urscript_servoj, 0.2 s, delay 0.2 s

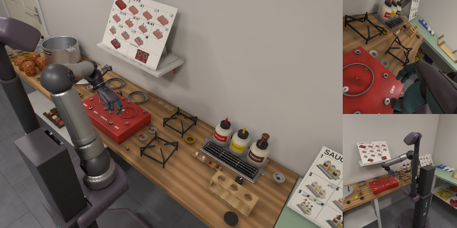R joints -91 18 -45 101 -15 89 131, 328 213 163, 0 0 -100, 12 -99 0, 44, tips 15 17 124, 24 76 125, 6 76 126, -10 40 66, -21 39 60. Torso joints 615. Base. Camera -224 -577 942, 61 46 -65, 64 -77 5
servoj([-1.5896, 0.3196, -0.7924, 1.7687, -0.2684, 1.5563, 2.2913])
rq_move(139)
set_thumb([0.015, 0.017, 0.124])
set_index([0.024, 0.076, 0.125])
set_middle([0.006, 0.076, 0.126])
set_ring([-0.010, 0.040, 0.066])
set_little([-0.021, 0.039, 0.060])
set_torso([0.615])
set_base([0.000, 0.000, 0.0000])

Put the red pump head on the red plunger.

servoj([-1.5887, 0.3183, -0.7932, 1.7686, -0.2697, 1.5564, 2.2899])
set_base([-0.009, 0.120, 0.0005])
